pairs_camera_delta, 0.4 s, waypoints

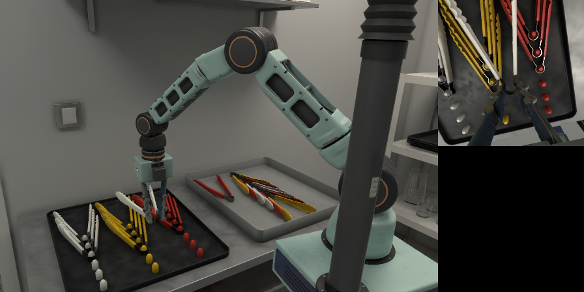R -190 203 1016, -3 95 32, 85 -14 50, 25. Base. Camera 614, 3 -95 -31

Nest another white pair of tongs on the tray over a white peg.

position x=-120 y=+37 z=-103 rotation rx=-0.1 ry=+0.5 rz=+0.5 grip=-24 | base forward=+0 left=+0 turn_left=+0.0
